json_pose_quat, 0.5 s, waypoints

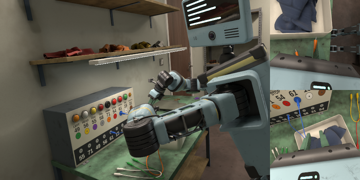R 559 -48 212, 58 1 -82, -1 -100 -1, 30. L 399 116 101, -7 -56 -83, -99 11 1, 11. Base. Camera -35 953 560, 56 -80 -20, -83 -55 -10
{"right": {"position": [0.559, -0.048, 0.212], "rotation": [0.004, -0.953, 0.006, -0.302], "gripper": 0.030}, "left": {"position": [0.399, 0.116, 0.101], "rotation": [0.222, 0.638, -0.711, 0.195], "gripper": 0.011}, "base": [0.000, 0.000, 0.000]}

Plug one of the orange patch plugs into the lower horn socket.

{"left": {"position": [0.404, 0.068, 0.142], "rotation": [0.223, 0.638, -0.711, 0.195], "gripper": 0.000}}
